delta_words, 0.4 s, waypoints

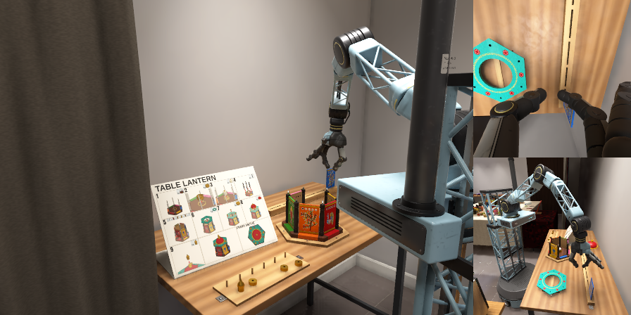R 464 397 1601, -6 100 6, -62 -8 78, 20, tips 0 -23 176, 30 122 160, 0 20 178, -30 124 157. Base. Camera 1377, 0 21 98, 100 2 0

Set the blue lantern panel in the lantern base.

R right 31 down 16 away 112 tipaway 1 ccw 1 close 1t500500500i500504496m500500500r500500500
